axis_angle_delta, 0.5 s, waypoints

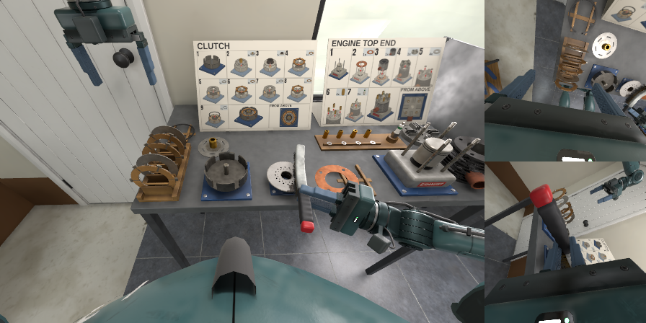R 351 -151 75, 43 90 -2, 16 -6 98, 17. L 534 243 266, 0 0 -100, 0 -100 0, 110. Base. Camera 109 -2 434, 70 -2 -71, -3 -100 0

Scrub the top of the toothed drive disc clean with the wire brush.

right position: 4.4 4.9 -0.6; rotation: -0.19 0.94 -0.28 1.8; gripper: 0.0
left position: 0.1 0.0 -0.1; rotation: -0.11 0.99 0.09 0.1
base: 0.0 0.0 0.0
